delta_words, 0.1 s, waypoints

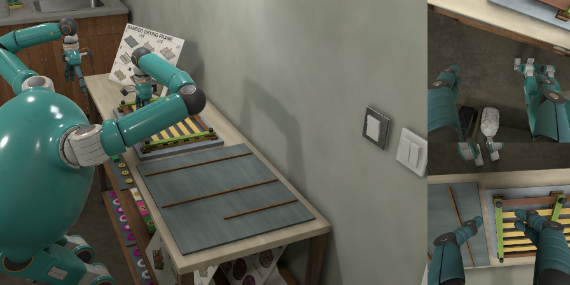R -249 799 1631, -2 100 4, -38 -4 92, 54, tips 0 -36 145, 12 35 146, -12 35 146. L -560 767 1885, 0 100 0, 58 0 -82, 126, tips 0 75 145, 12 -74 147, -12 -74 147. Base. Camera 958, 0 48 88, 100 0 0

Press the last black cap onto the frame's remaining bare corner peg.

done
